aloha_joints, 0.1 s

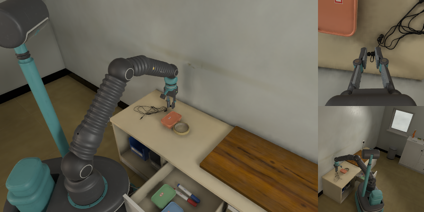R joints -50 41 80 0 60 -9, 477 500 438, -1 -1 -100, -86 52 0, 18. Torso joints 89. Camera 399 -596 1282, 0 79 -61, 100 -4 -4
[-0.876, 0.724, 1.389, -0.001, 1.046, -0.149, 0.19, 0.089]

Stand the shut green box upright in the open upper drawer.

[-0.873, 0.712, 1.424, -0.011, 1.087, -0.130, 0.00, 0.089]
